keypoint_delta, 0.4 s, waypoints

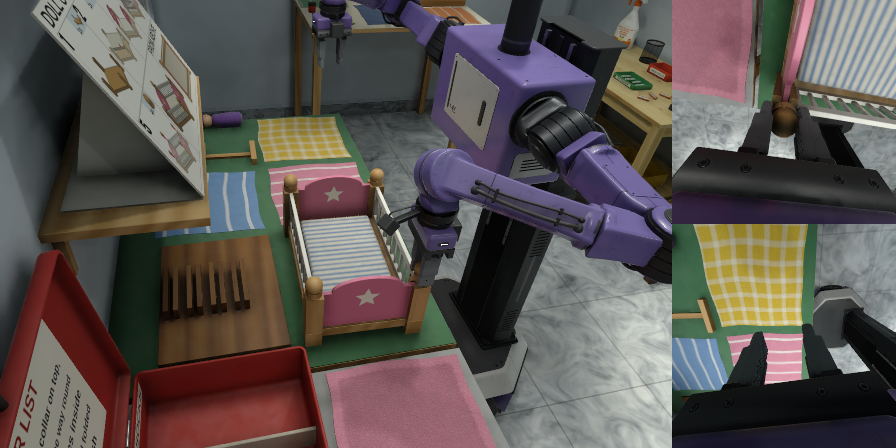R 13 541 1358, 0 100 0, 93 0 36, 43. L 189 638 654, 0 100 0, -20 0 98, 29. Base. Camera 793, 3 63 77, 100 -5 0

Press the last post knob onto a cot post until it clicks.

R500500500 L500503500505500471494500528 B500500500
